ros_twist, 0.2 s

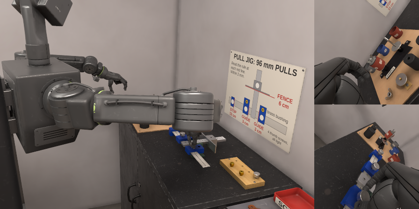R 527 -185 82, 3 0 -100, 31 95 1, 12, tips 13 22 105, 13 55 106, 6 37 59, -8 34 53, -17 33 48. L 513 379 161, 32 12 -94, -90 36 -26, 53, tips 12 -6 104, 20 -72 105, 5 -72 106, -8 -34 56, -18 -33 50. Base. Camera -132 -867 561, 55 77 -33, 81 -58 2

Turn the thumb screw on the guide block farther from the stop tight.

right_twist: {linear: {x: 0.000, y: 0.000, z: 0.000}, angular: {x: 0.00, y: 0.00, z: 0.00}}
right_gripper: {position: 0.016}
right_thumb: {thumb_x: -0.027, thumb_y: -0.002, thumb_z: 0.001}
right_index: {index_x: 0.024, index_y: 0.000, index_z: 0.000}
right_middle: {middle_x: 0.000, middle_y: 0.000, middle_z: 0.000}
right_ring: {ring_x: 0.000, ring_y: 0.000, ring_z: 0.000}
right_little: {little_x: 0.000, little_y: 0.000, little_z: 0.000}
left_twist: {linear: {x: 0.000, y: 0.000, z: 0.000}, angular: {x: 0.00, y: 0.00, z: 0.00}}
left_gripper: {position: 0.053}
left_thumb: {thumb_x: 0.000, thumb_y: 0.000, thumb_z: 0.000}
left_index: {index_x: 0.000, index_y: 0.000, index_z: 0.000}
left_middle: {middle_x: 0.000, middle_y: 0.000, middle_z: 0.000}
left_ring: {ring_x: 0.000, ring_y: 0.000, ring_z: 0.000}
left_little: {little_x: 0.000, little_y: 0.000, little_z: 0.000}
cmd_vel: {linear: {x: 0.000, y: 0.000}, angular: {z: 0.00}}
